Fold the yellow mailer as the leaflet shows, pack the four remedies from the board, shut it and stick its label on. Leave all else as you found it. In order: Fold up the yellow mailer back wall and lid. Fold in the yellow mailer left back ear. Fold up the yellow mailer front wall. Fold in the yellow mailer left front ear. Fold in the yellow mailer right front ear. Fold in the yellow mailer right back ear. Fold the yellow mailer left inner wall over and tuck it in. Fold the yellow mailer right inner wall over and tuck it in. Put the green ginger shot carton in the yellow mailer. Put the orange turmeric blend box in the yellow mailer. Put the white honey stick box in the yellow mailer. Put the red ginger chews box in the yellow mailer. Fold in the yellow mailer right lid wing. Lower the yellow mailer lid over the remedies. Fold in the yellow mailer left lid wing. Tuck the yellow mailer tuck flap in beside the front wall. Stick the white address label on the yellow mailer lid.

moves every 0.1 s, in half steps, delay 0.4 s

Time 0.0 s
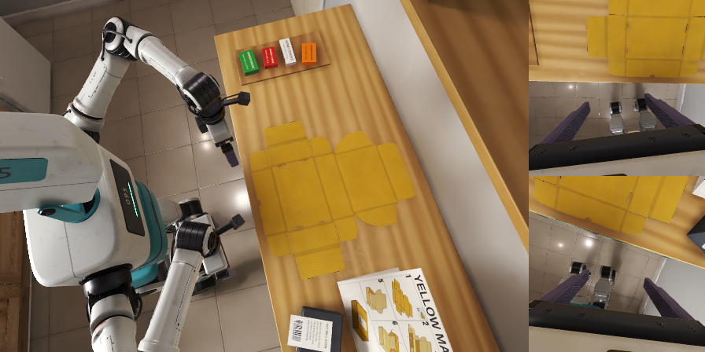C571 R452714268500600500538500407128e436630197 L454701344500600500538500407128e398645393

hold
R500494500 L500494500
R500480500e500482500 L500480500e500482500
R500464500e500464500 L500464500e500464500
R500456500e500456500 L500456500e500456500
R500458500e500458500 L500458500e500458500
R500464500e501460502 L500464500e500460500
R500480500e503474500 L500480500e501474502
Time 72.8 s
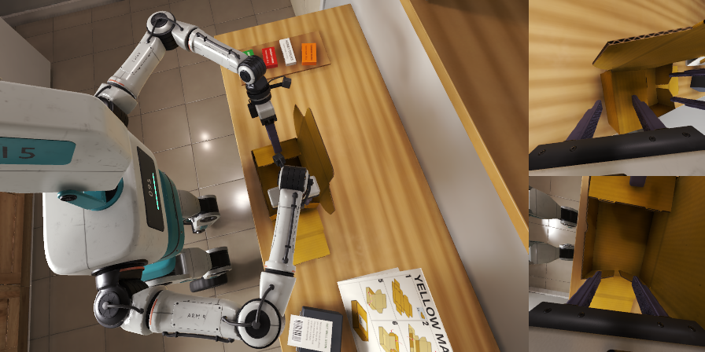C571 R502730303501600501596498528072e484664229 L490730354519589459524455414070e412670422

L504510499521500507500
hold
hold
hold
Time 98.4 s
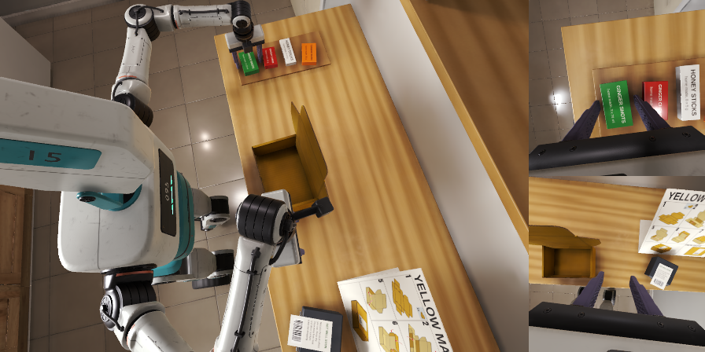C571 R502672272520598503514500401060e468633203 L464745452496599513597500526078e392672433

L500500500500500500497
hold
L500500500500500500497
hold
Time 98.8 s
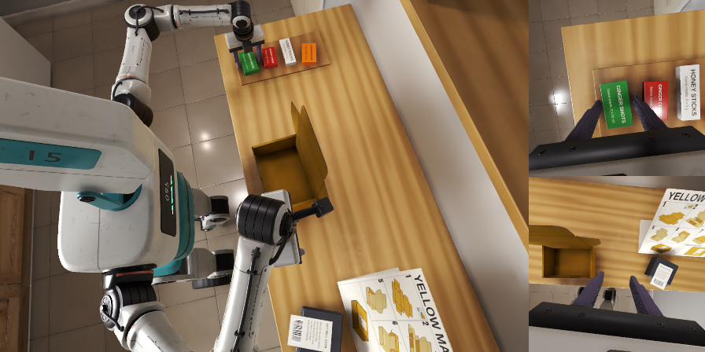C571 R502672272520598503514500401060e468633203 L464745452496599513597500526072e392672433

L500500500500500500497
hold
L500500500500500500497
hold
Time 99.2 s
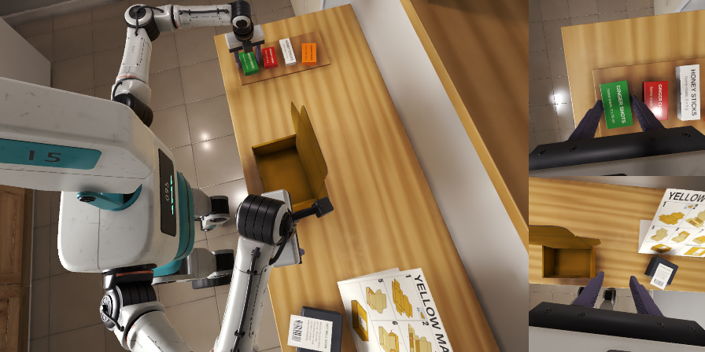C571 R502672272520598503514500401060e468633203 L464745452496599513597500526066e392672433

L500500500500500500497
hold
L500500500500500500497
hold
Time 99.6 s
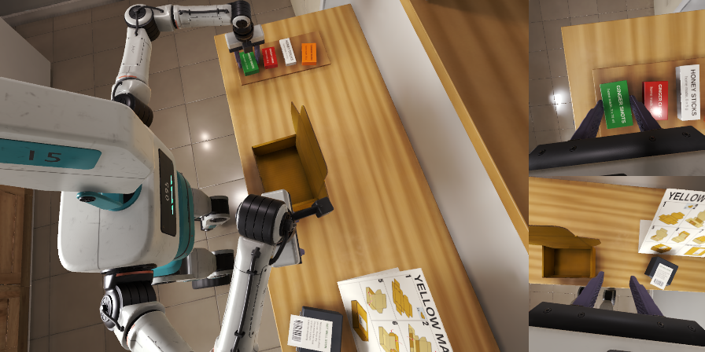C571 R502672272520598503514500401060e468633203 L464745452496599513597500526060e392672433

hold
hold
hold
L500496500
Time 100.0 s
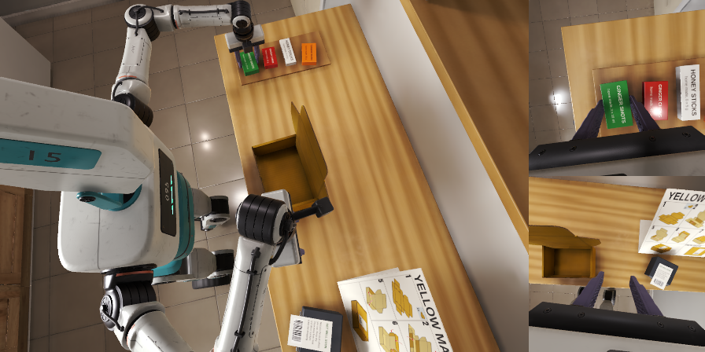C571 R502672272520598503514500401060e468633203 L464745452496599513597500526057e392672433

L500476500
L502452496
L505430481500506500500
L507420461500514500500
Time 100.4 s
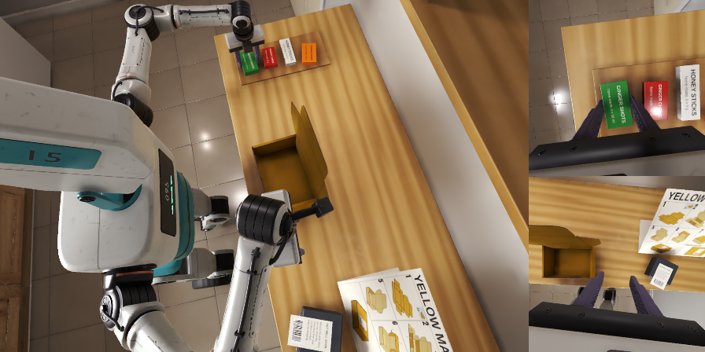C571 R502672272520598503514500401060e468633203 L464745452496599513597500526057e392672433

L511436430500524500500
L515464406500532500500
L516480395500536500500
L518484391498536501500
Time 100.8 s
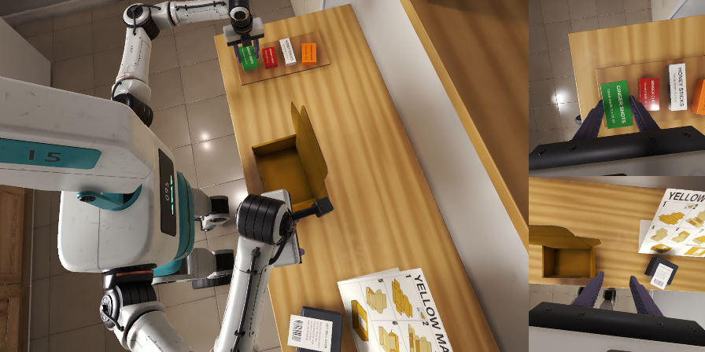C571 R502672272520598503514500401060e468633203 L464733449497599514597500523057e392671433

L518486391498536501500
L518486391498536501500e540480496
L518486394498536501500e546472494
L520486394498538501500e557474491
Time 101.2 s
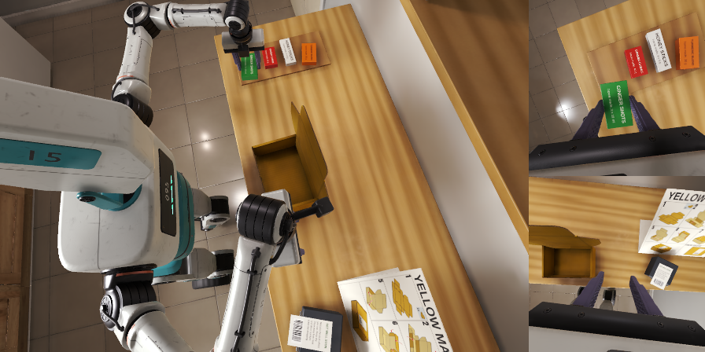C571 R502672272520598503514500401060e468633203 L467725428501599514600499499057e393670433

L522490396498538501500e558478489
L524492402499538498500
L526492408499538498500
L527494412498538501500
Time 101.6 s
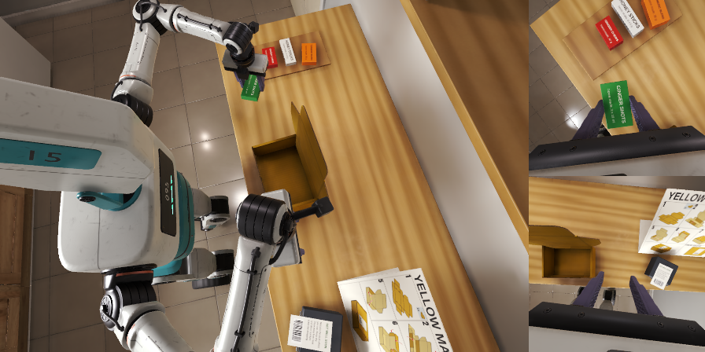C571 R502672272520598503514500401060e468633203 L471722405504599514596500471057e402666432

L528498416498538501500
L530500419497538500500
L531500424499538498500e558482467
L533500425500536500500e558482464
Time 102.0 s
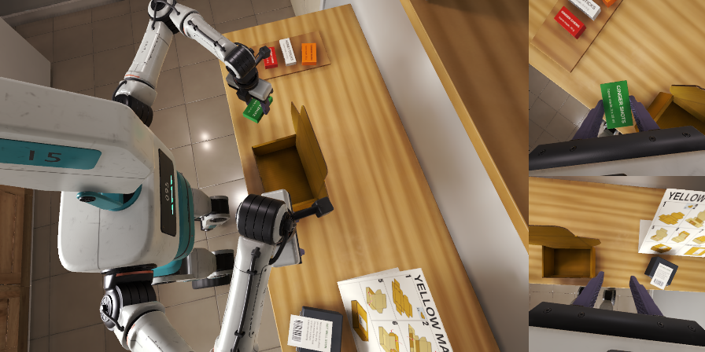C571 R502672272520598503514500401060e468633203 L476720383508599512583500445057e416661429

L534502427500536500500e555488464
L532504428499538498500e551492462
L534504430499538498500
L532508431500536500500
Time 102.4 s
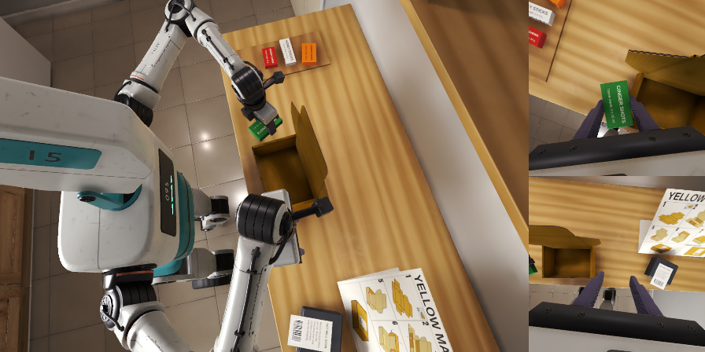C571 R502672272520598503514500401060e468633203 L483720366511599509564500423057e430657422

L528532439500530500500
L521558455499524498500
L511576478499514498500
L502582493e510534497
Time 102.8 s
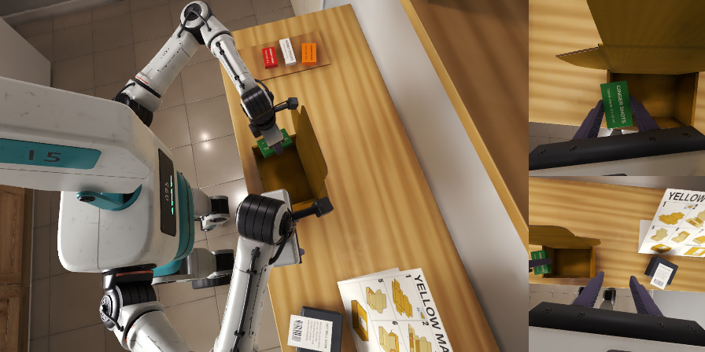C571 R502672272520598503514500401060e468633203 L490721350513599506540501408057e443655412

L499572498e504528502
L500552500e504526499
L500536500e503520500
L500522500e502506499
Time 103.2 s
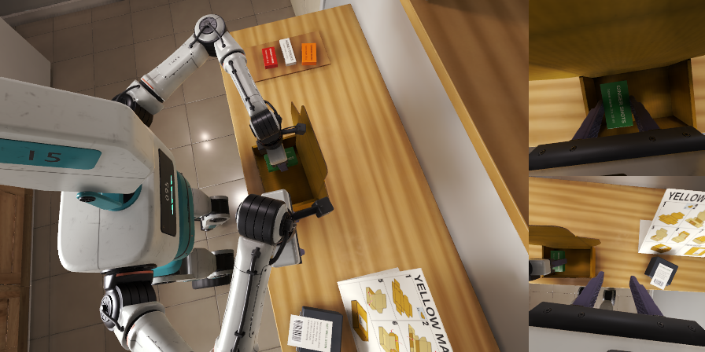C571 R502672272520598503514500401060e468633203 L494735342513599504526501403057e451660406

L500510500e500500500
L500502500
hold
hold
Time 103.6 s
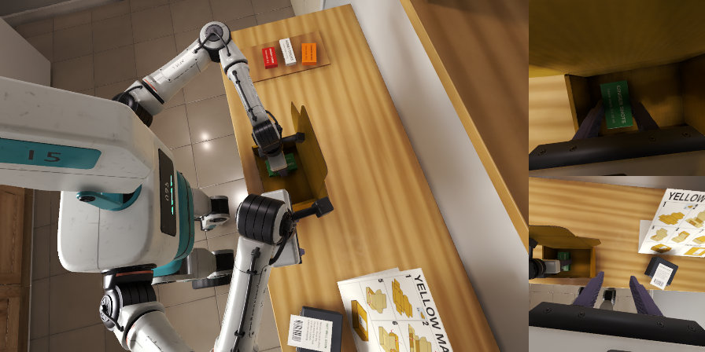C571 R502672272520598503514500401060e468633203 L494746342513599504526500403057e452666406

hold
L498500501500500500515
hold
L498500501498500501500
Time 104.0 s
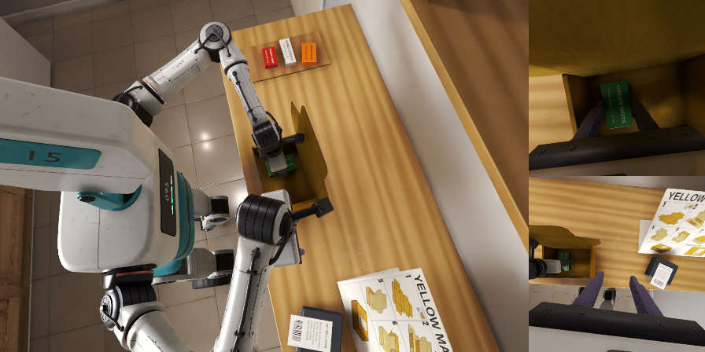C571 R502672272520598503514500401060e468633203 L494746342514599504526500403057e452666405

L497500500
L498498501
L498490501
L500466500
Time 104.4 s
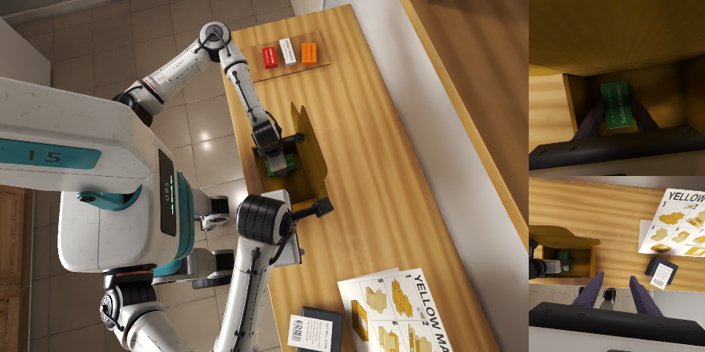C571 R502672272520598503514500401060e468633203 L494746342514599504526500403063e452666406

L500438500
L500414503
L496404511500498500500
L481424541503490498500
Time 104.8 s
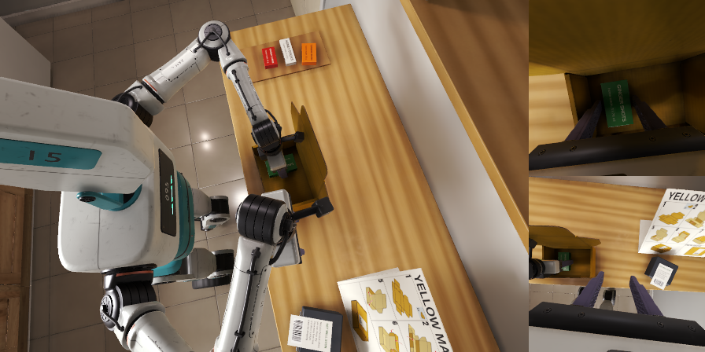C571 R502672272520598503514500401060e468633203 L493745342513599503526500403072e451666406

L463454573506484498500e443476548
L455478595506478498500e428490557
L456490602508476497500e422506560
L468496607508474497500e423512551
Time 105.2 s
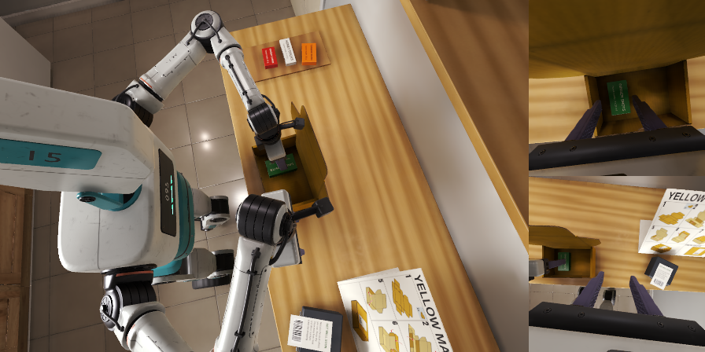C571 R502672272520598503514500401060e468633203 L493728343514599503526499404072e449659408

L485498609509470495500e432510539
L505500612511466494500
L522500611511464494500
L536502607511464494500
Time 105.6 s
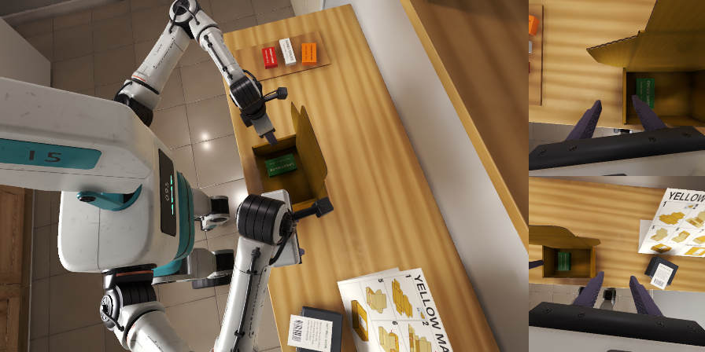C571 R502672272520598503514500401060e468633203 L484721365516598510543502410072e434657419

L545504602511464494500
L552504597512464493500
L556502596511464491500e513496494
L556502596511466491500
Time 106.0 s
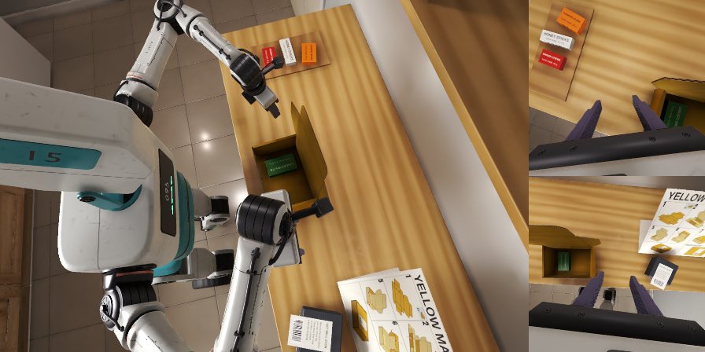C571 R502672272520598503514500401060e468633203 L486721389516596521565505424072e421660427

L556502596511466491500
L556504596512464493500
L556502596512464493500
L558502595511464491500
